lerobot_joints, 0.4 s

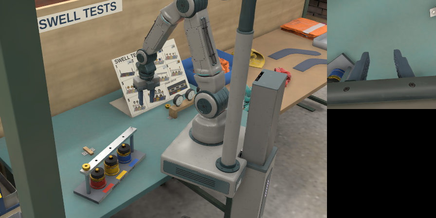R joints 10 14 -2 134 2 32 18, 398 -71 1011, 0 0 -100, -53 -85 -1, 43. Torso joints 601. Base. Camera -413 1325 1967, 39 -76 -53, -88 -47 2
{"j1.pos": 9.8, "j2.pos": 13.7, "j3.pos": -2.5, "j4.pos": 134.3, "j5.pos": 1.6, "j6.pos": 31.8, "j7.pos": 18.1, "grip.pos": 39, "t1.pos": 601.0, "forward.pos": 0.0, "left.pos": 0.0, "turn_left.pos": 0.0}

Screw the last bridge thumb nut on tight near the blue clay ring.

{"j1.pos": 25.2, "j2.pos": 20.1, "j3.pos": -3.4, "j4.pos": 126.4, "j5.pos": 1.7, "j6.pos": 33.4, "j7.pos": -7.9, "grip.pos": 39, "t1.pos": 600.9, "forward.pos": 0.0, "left.pos": 0.0, "turn_left.pos": 0.0}
